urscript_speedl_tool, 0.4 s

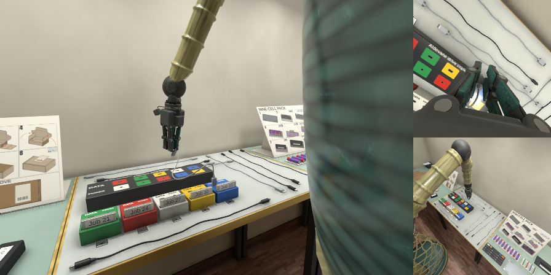R -148 183 767, -13 99 11, 63 0 78, 15. Base. Camera 1096, 0 20 98, 100 2 0

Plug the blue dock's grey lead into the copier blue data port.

speedl(in_tool([-0.113, 0.098, 0.030, 0.06, -0.98, 0.72]), a=5)
rq_move(255)
set_base([0.000, 0.000, 0.002])
